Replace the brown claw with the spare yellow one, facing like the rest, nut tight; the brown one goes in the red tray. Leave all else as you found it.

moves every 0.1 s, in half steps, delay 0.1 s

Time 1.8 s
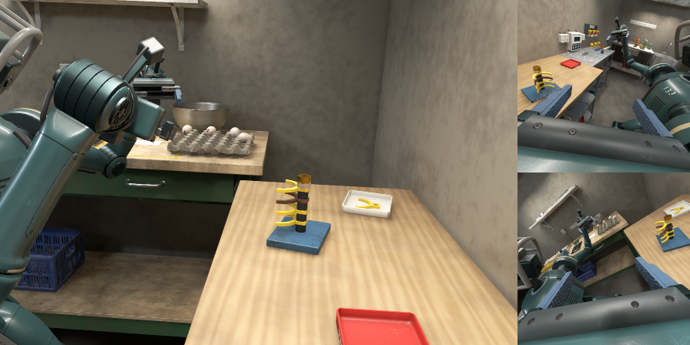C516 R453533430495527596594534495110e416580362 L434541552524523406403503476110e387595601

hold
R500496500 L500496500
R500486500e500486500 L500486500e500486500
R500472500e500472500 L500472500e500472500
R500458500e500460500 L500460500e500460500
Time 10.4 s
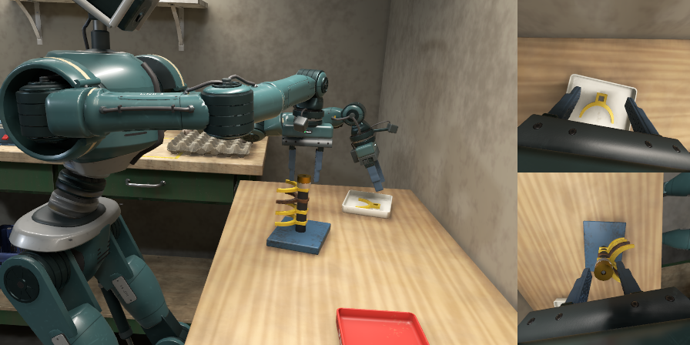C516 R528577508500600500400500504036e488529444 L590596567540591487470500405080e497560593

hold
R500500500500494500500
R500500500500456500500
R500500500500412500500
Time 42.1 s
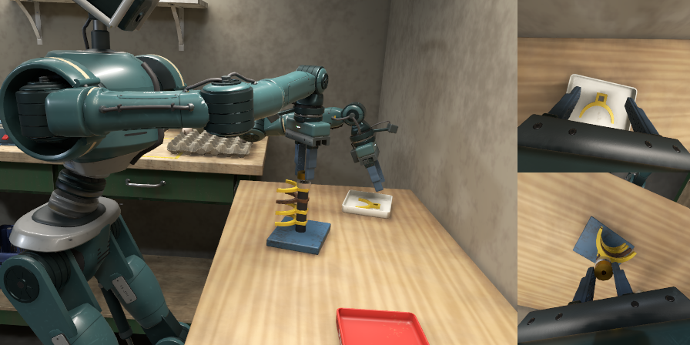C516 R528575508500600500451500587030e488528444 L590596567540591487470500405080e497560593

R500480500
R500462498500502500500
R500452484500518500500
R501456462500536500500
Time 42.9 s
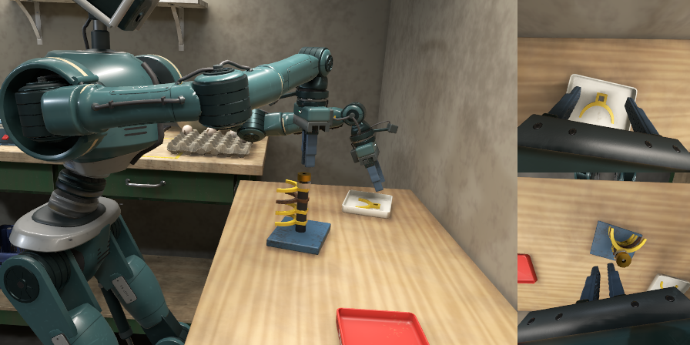C516 R528566491500600500491500600006e484524429 L590596567540591487470500405080e497560593

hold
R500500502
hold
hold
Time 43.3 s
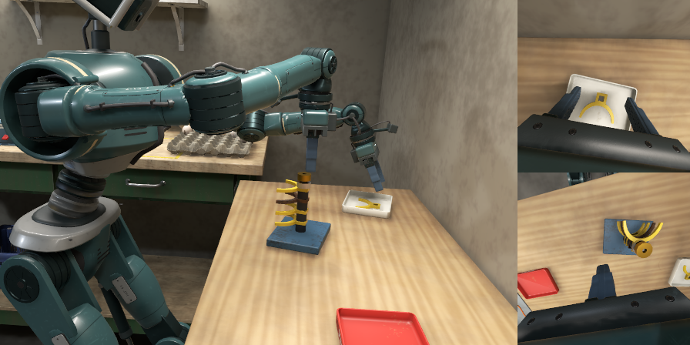C516 R529566486500600500503500600000e484524427 L590596567540591487470500405080e497560593

R498500516500502500540
R499500536500502500540
R498500559500504500540
R498502575500504500537
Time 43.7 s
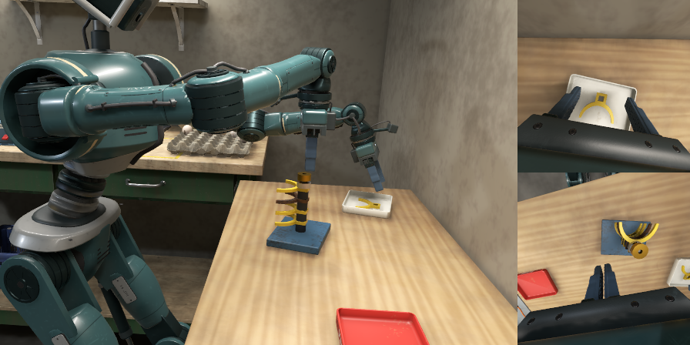C516 R528566491500600500504500600014e485524432 L590596567540591487470500405080e497560593

R498508579500504500500
R498516573500504500500
R498524545500504500500
R498530518500504500500
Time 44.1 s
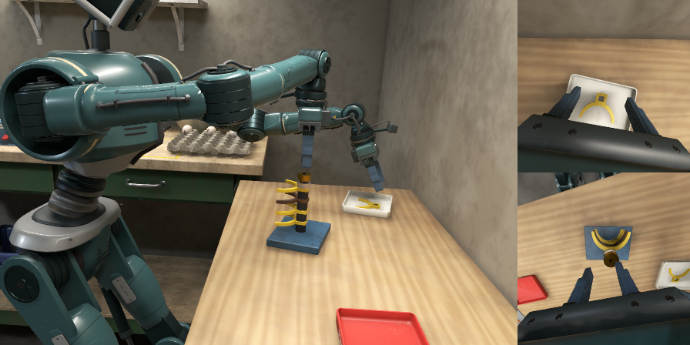C516 R528568507500600500507500600046e487524444 L590596567540591487470500405080e497560593

R500530502
R500528500
R502526498
R500522498
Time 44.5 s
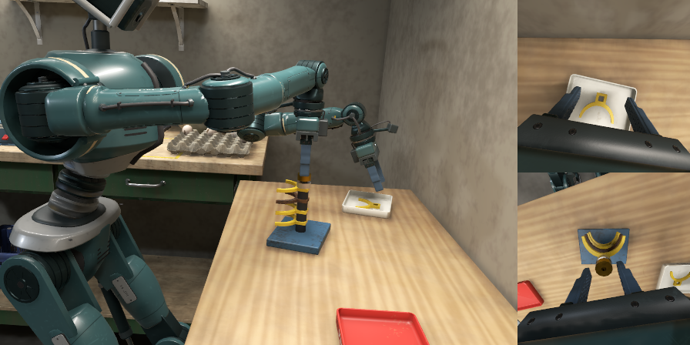C516 R528574508500600500508500600046e488527444 L590596567540591487470500405080e497560593

R500512500
hold
hold
hold
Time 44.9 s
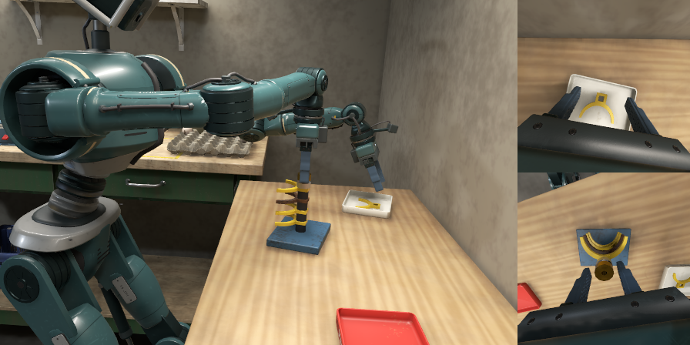C516 R528576507500600500508500600046e488528444 L590596567540591487470500405080e497560593

R500500500500500500460
R500500500500500500460
R500500500500500500460
hold
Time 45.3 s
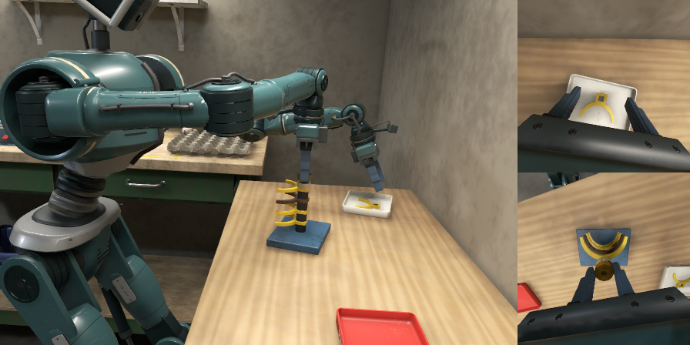C516 R528576508500600500508500600031e488528444 L590596567540591487470500405080e497560593

hold
hold
R500500498500494500500
R500498498500468500500
R500498498500438500500
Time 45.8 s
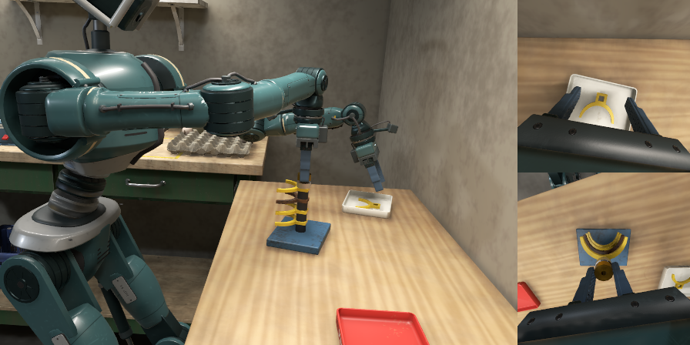C516 R528576508500600500501500600031e488528444 L590596567540591487470500405080e497560593

R500496498500418500500
R498494498498416500500
R500494498500444500500
R500496500500478500500
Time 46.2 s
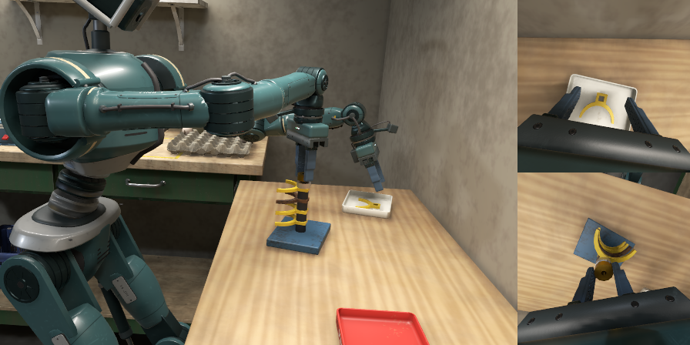C516 R528576507500600500453500589031e488528444 L590596567540591487470500405080e497560593

hold
hold
R500498500
hold
R500490500
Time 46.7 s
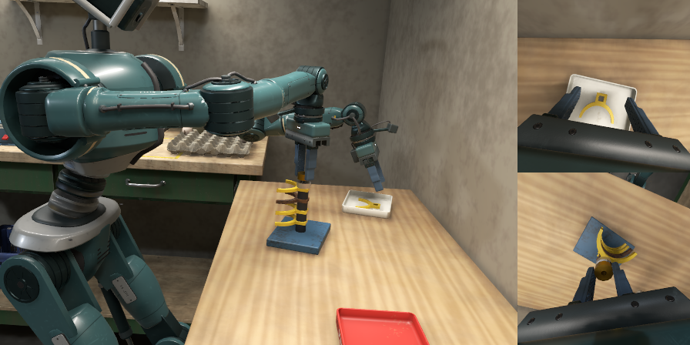C516 R528575507500600500451500587030e488528444 L590596567540591487470500405080e497560593

R500472500
R501456492500510500500
R501452474500526500500
R501464445500546500500
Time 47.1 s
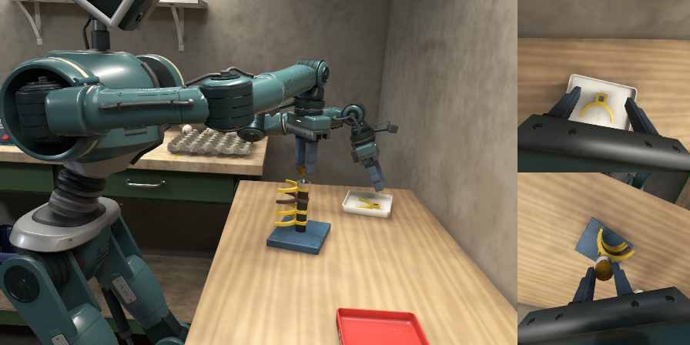C516 R528569506500600500456500590030e487524443 L590596567540591487470500405080e497560593

R503482415500562500500
R504496395500570500500
R503500389500572500500
R503502389500572502500
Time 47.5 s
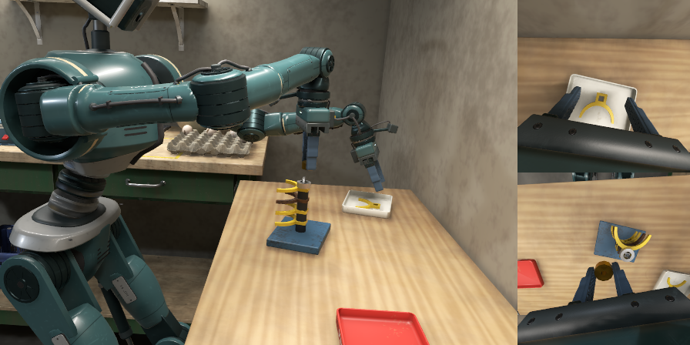C516 R529566488500600500499500600030e484524426 L590596567540591487470500405080e497560593

R503504389500572502500
R504514391500572500500
R504530395500572500500
R504554409500574500500
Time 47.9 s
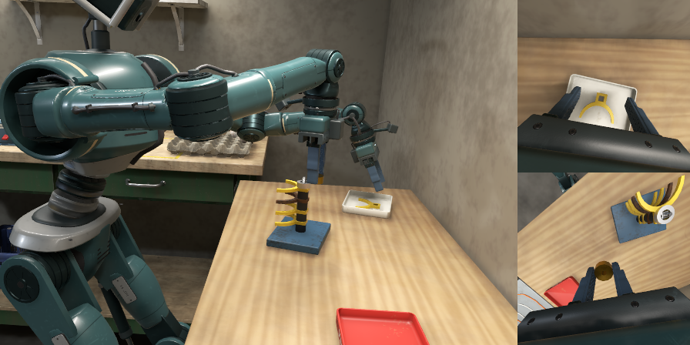C516 R530568465500600500549500587030e477526410 L590596567540591487470500405080e497560593

R503580431500574500500
R502598457500574500500
R501608478500572500500
R501610492500572500500
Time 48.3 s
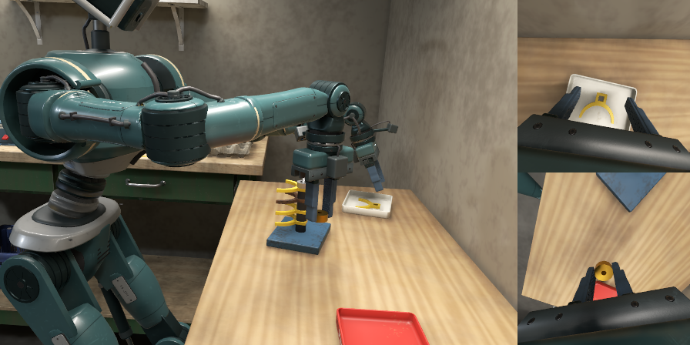C516 R530585452500600500586500550030e473535403 L590596567540591487470500405080e497560593

R502608498500574500500
R502594500500568500500
R500572502500556500500
R500550502500538498500
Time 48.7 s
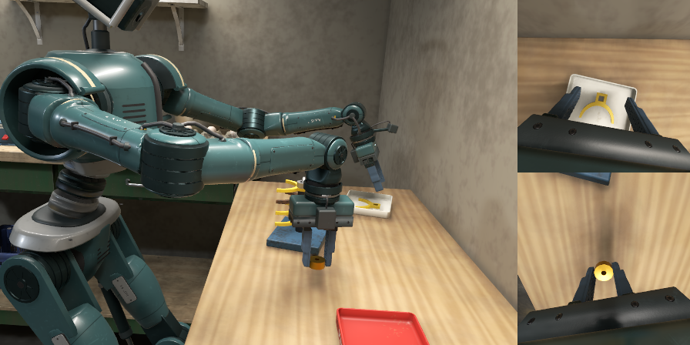C516 R530606452499600500600501503030e473545405 L590596567540591487470500405080e497560593

R500534500
R500520498500504500500
R500508500
hold
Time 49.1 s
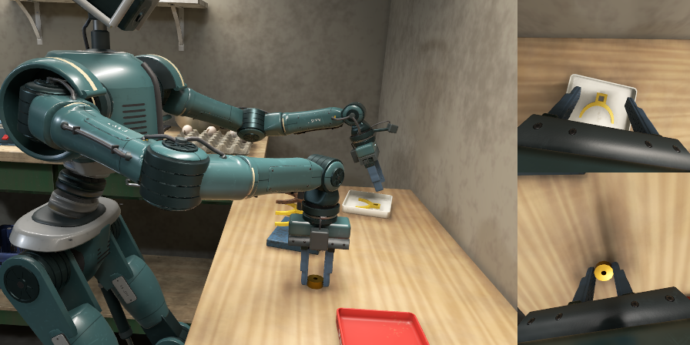C516 R530612452500600500600500491030e472547405 L590596567540591487470500405080e497560593

hold
R498502500502500500524
hold
R500502500
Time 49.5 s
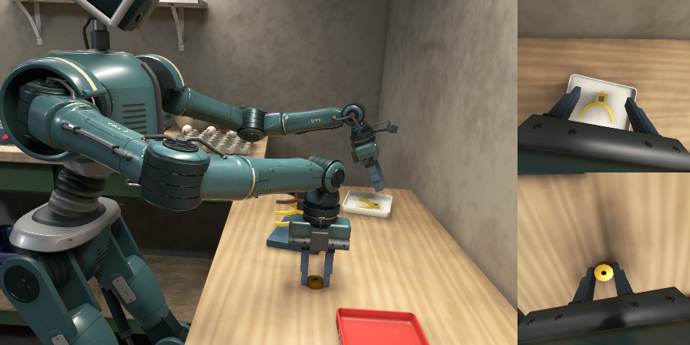C516 R530613452500600500600500491038e472547405 L590596567540591487470500405080e497560593

hold
hold
hold
R500488500
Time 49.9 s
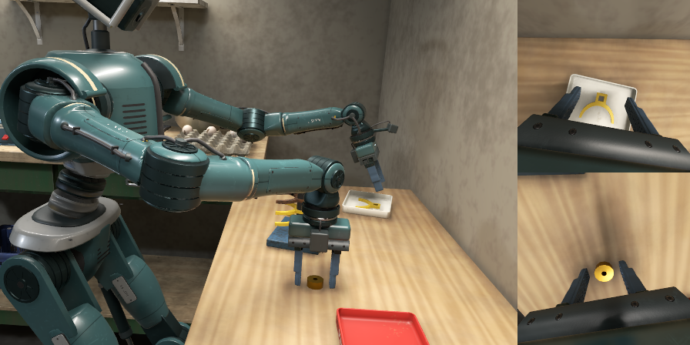C516 R530613452500600500600500491054e472547405 L590596567540591487470500405080e497560593

R500470500502500500500
R500442502506508499500
R500416502512524498500
R501396506514542496500
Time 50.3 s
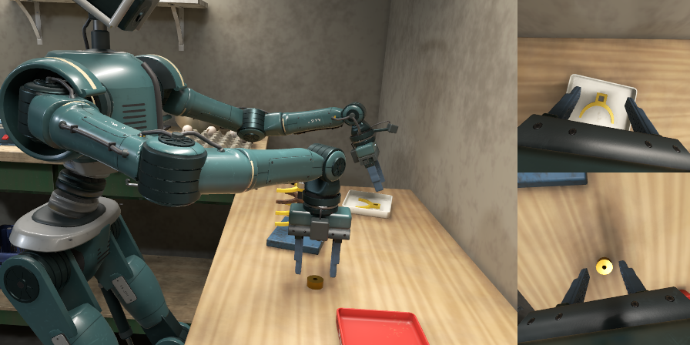C516 R530602452501600505599500483054e471543402 L590596567540591487470500405080e497560593

R501392510514556496500
R501392522513564494500
R501400540515568494500
R499418565513568492500
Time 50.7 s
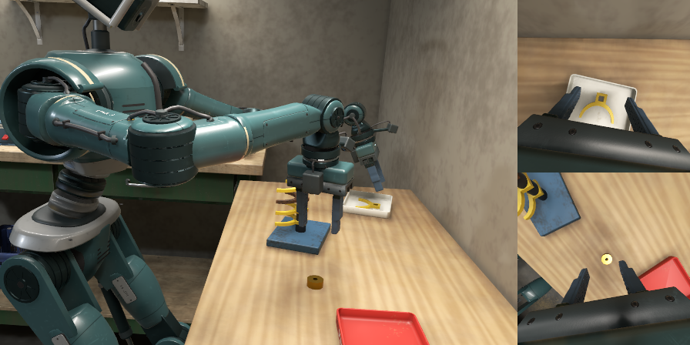C516 R531580457509599512582500443054e470535400 L590596567540591487470500405080e497560593

R500442589511568490500
R497466601509568491500e532474544
R496486609507568491500
R496496607505568491500
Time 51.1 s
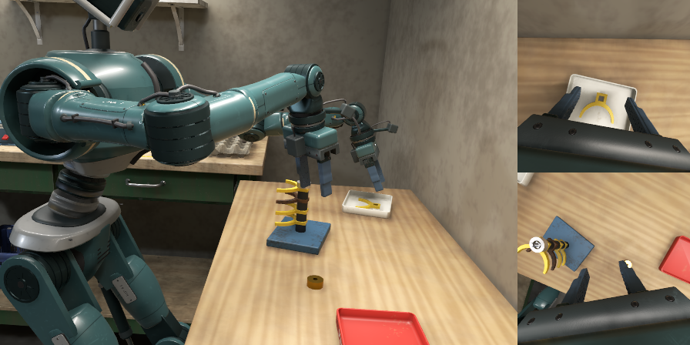C516 R530571477522597511545500411054e476530409 L590595567540591487470500405080e497560593

R496500607505568489500
R496498605503570490500
R495500598501570492500
R495500583501562492500
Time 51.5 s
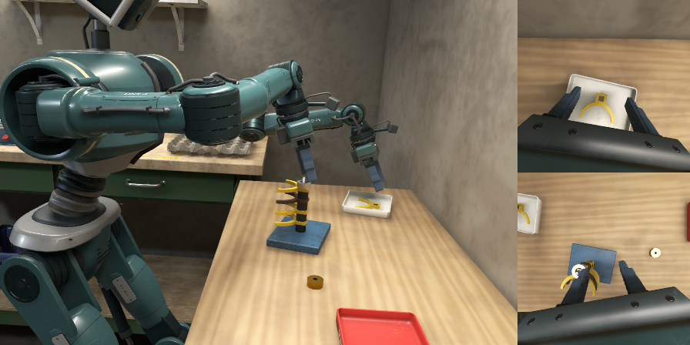C516 R529571499531595499497499400054e485527429 L590596567540591487470500405080e497560593

R498500559501550494500
R499500534499534496500
R500500514500518498500
hold
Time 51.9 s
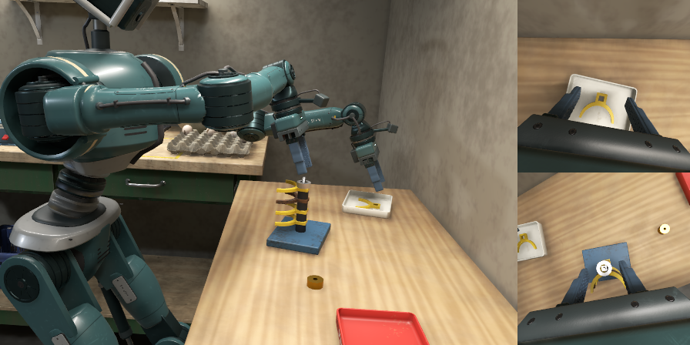C516 R528571507533594490471500404054e487525441 L590596567540591487470500405080e497560593

R500500500
hold
hold
R500520500500500500493
R500540498
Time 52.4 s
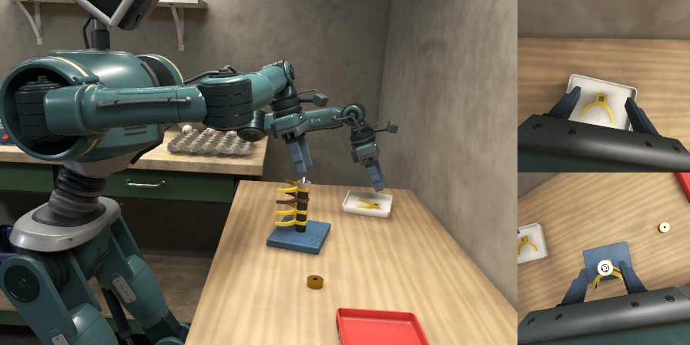C516 R528571508533594490471500404054e487526441 L590596567540591487470500405080e497560593

R502544498
R502536500
R500520500
R500508500
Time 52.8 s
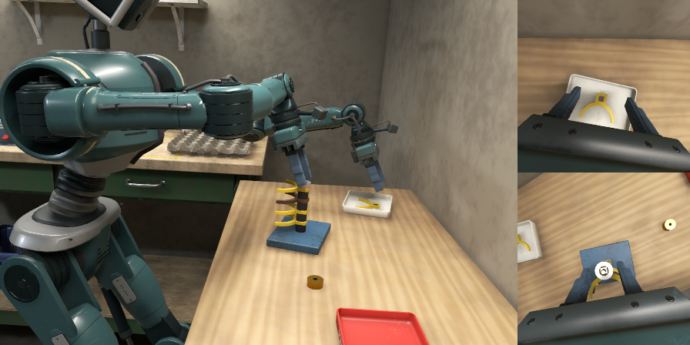C516 R528579507533594490471500404047e487530441 L590596567540591487470500405080e496560593

hold
hold
R500500500500500500460
R500500500500500500460
R500500500500500500460
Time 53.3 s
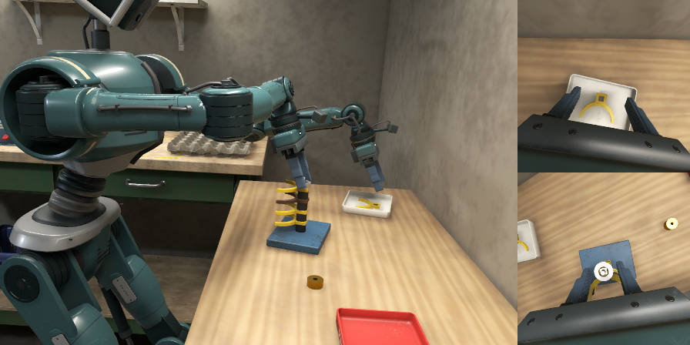C516 R528580507533594490471500404037e487530441 L590596567540591487470500405080e496560593

R500500500500500500463
hold
hold
R500492500
R500476500
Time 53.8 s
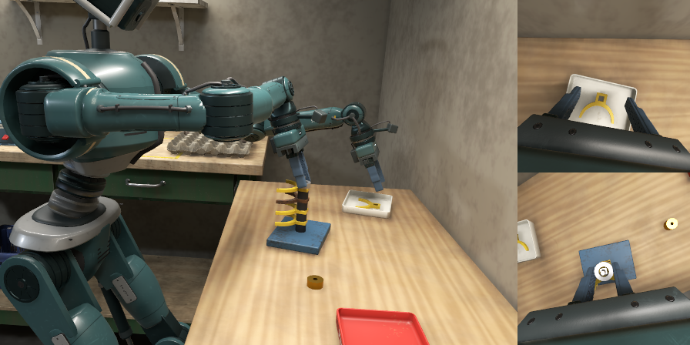C516 R528579507533594490471500404031e487529441 L590596567540591487470500405080e496560593

R500456498
R501440496
R507442477
R519460445
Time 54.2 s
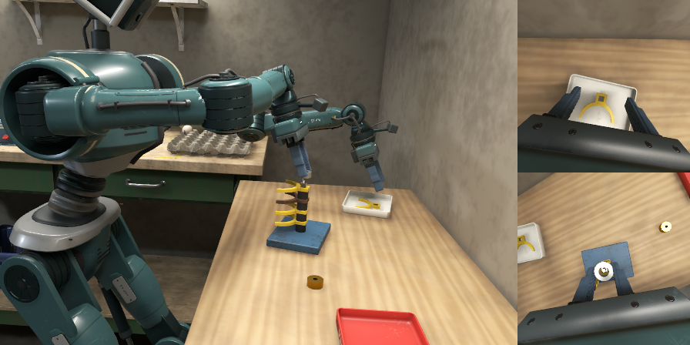C516 R529570507533594490471500404031e487524440 L590596567540591487470500405080e496560593

R527480418
R533492403
R533500399
R533504397
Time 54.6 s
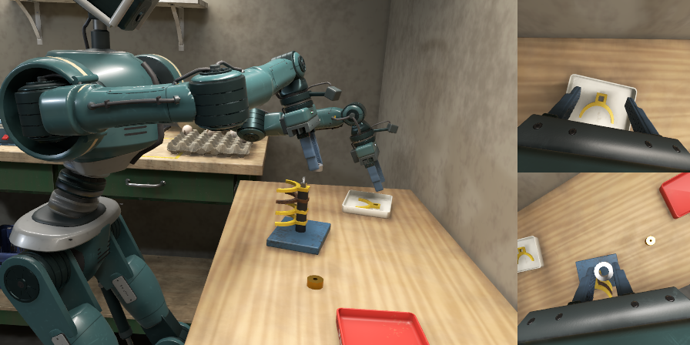C516 R535566489533594490471500404031e483524425 L590596567540591487470500405080e497560593

R531516403
R530536411
R525564428
R518588451
